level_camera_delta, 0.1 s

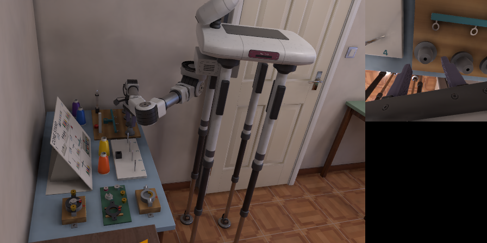R -193 910 1560, 0 100 -1, -59 1 81, 56. Base. Camera 998, 5 49 87, 99 -11 0

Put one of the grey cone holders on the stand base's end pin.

R500515499 B500500500
